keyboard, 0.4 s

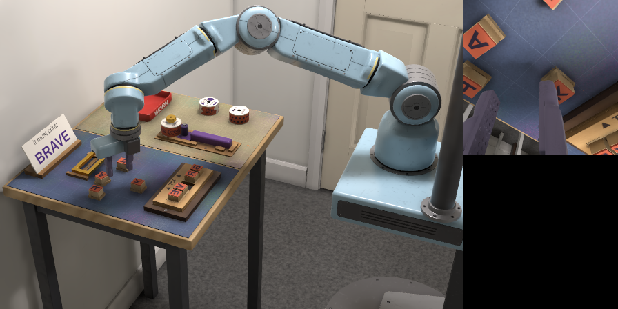R -243 933 1375, -5 100 4, 85 2 53, 38. Base. Camera 991, 0 55 84, 100 0 0

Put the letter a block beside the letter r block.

> a46 f7 w19 i2 q18
